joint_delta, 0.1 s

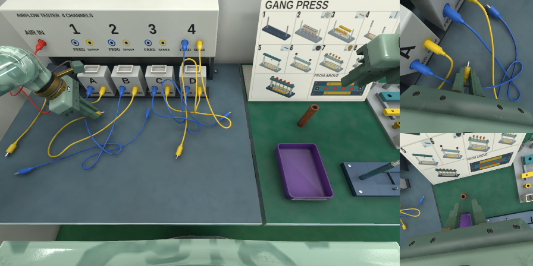R joints 129 75 -115 125 -124 89 -156, 466 -340 212, 35 0 -94, 0 -100 0, 26. L joints 59 61 -59 91 110 -85 -23, 512 331 33, 10 -32 -94, -94 -33 1, 12. Torso joints 288. Base. Head 0 59. Camera 154 0 507, 51 0 -86, 0 -100 0

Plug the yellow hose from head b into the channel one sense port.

L512525496563480510618488 B500500500
